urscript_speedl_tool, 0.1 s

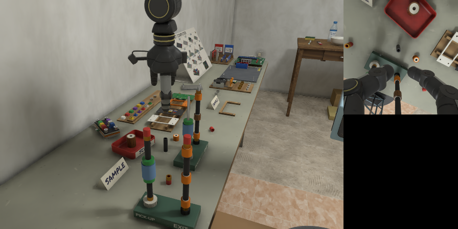R -22 311 744, 0 100 5, -8 -5 99, 23, tips 0 -24 176, 30 125 157, 0 22 178, -30 123 158. Camera 499, 0 43 90, 100 0 0

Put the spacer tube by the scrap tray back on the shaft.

speedl(in_tool([-0.001, -0.011, 0.211, 0.00, 0.00, 0.00]), a=5)
rq_move(217)
set_thumb([0.000, 0.000, 0.000])
set_index([0.000, 0.000, 0.000])
set_middle([0.000, 0.000, 0.000])
set_ring([0.000, 0.000, 0.000])
